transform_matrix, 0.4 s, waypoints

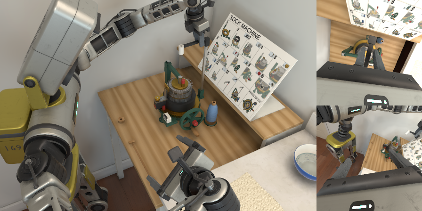R 356 -239 469, -34 81 -48, 66 57 49, 110. L 573 385 396, 23 9 -97, 36 -93 0, 23. Base. Camera 292 -661 1061, 7 72 -69, 99 -11 0
right matrix: -0.669 0.662 -0.339 0.356 0.153 0.568 0.808 -0.239 0.727 0.489 -0.482 0.469; gripper: 0.110
left matrix: 0.904 0.358 0.234 0.573 0.346 -0.934 0.090 0.385 0.251 -0.001 -0.968 0.396; gripper: 0.023
base: 0.000 0.000 0.000

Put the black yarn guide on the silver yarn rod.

right matrix: -0.669 0.662 -0.339 0.356 0.154 0.568 0.808 -0.239 0.728 0.488 -0.482 0.468
left matrix: 0.883 0.389 0.264 0.572 0.378 -0.921 0.094 0.388 0.280 0.017 -0.960 0.438
